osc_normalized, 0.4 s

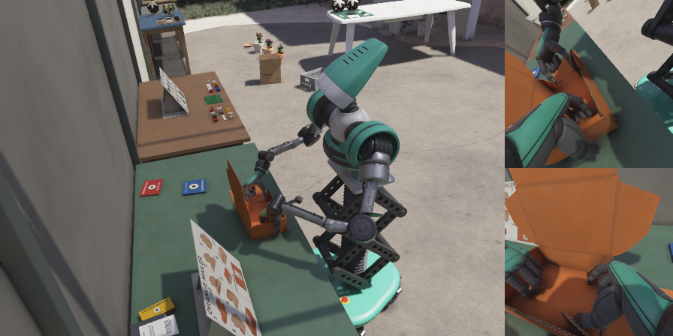R 438 -89 48, -4 64 -77, 100 7 1, 44, tips 15 7 125, 15 87 126, 6 44 68, -10 41 61, -21 40 55. L 407 93 19, -2 7 -100, -8 99 7, 47, tips 15 -16 125, 21 -76 125, 4 -79 125, -13 -78 121, -28 -80 109. Base. Camera 722 1332 1122, -16 -83 -53, -97 24 -8

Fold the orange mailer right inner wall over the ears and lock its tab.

[0.092, -0.234, 0.005, 0.000, 0.000, 0.000, 0.00, 0.000, -0.007, 0.000, 0.000, 0.006, 0.000, 0.000, 0.000, 0.011, 0.000, -0.001, 0.010, -0.003, -0.007, 0.011, 0.000, 0.000, 0.000, 0.000, 0.000, 0.000, -0.07, 0.000, 0.000, 0.000, 0.000, 0.000, 0.000, 0.000, 0.000, 0.000, 0.000, 0.000, 0.000, 0.000, 0.000, 0.000, 0.000, 0.000, 0.000]
